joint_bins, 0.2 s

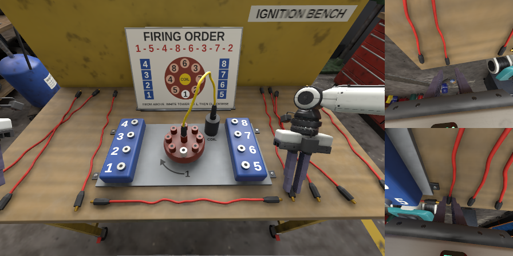R joints 98 50 -125 93 122 -90 39, 311 -293 20, -64 8 -77, -12 -99 0, 16. L joints 109 66 -131 74 105 -110 0, 304 533 83, -64 2 -76, -3 -100 0, 38. Torso joints 374. Base. Head 0 50. Camera 147 0 489, 64 0 -77, 0 -100 0

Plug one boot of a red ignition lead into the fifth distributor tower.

133 130 130 132 128 125 130 0 128 128 128 128 128 128 128 76 128 128 128 128 128 128
